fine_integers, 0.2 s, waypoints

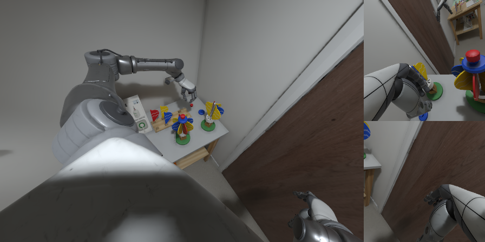R 409 -263 1020, 0 0 -100, 100 0 0, 104, tips 9 -10 133, 25 112 135, 7 113 135, -11 113 131. L 571 431 1025, -1 -5 -100, -40 92 -4, 18, tips 16 -34 134, 25 -69 136, 7 -68 135, -11 -43 71. Base. Head 43 54. Camera 107 53 1603, 43 40 -81, 69 -73 0
40882,-26330,102029,-22208,-22211,32,10370,876,-996,13307,2490,11225,13492,653,11268,13535,-1139,11308,13135,57128,43069,102489,6307,-30588,669,1849,1579,-3362,13390,2501,-6866,13582,709,-6796,13545,-1097,-4339,7115,0,0,0,7567,9393

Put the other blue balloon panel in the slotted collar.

40903,-26394,102039,-22211,-22211,15,10370,877,-993,13308,2491,11221,13493,655,11266,13535,-1140,11305,13136,52282,46746,100489,696,-31081,424,1820,1621,-3337,13397,2498,-6831,13578,692,-6786,13464,-1097,-4371,7043,4,17,-2,7521,9399
